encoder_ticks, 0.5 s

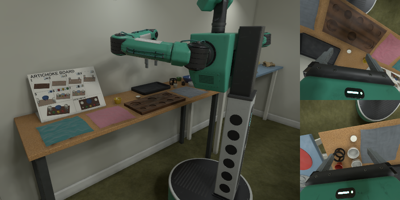R joints 79 123 -87 138 90 -82 31, 233 -521 171, -1 0 -100, 26 96 0, 110. L joints 97 18 -84 103 98 -96 86, 501 -12 274, 0 0 -100, 0 100 0, 107. Torso joints 632. Base. Camera -270 1142 523, 53 -77 -35, -83 -56 -1
2942,3445,1063,3617,3067,1119,2397,110,3148,2254,1087,3225,3163,957,3027,107,632,0,0,2048

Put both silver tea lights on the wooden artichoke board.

2921,3433,1012,3628,3017,1171,2426,81,3094,2256,1053,3157,3098,995,2923,81,632,0,0,2048
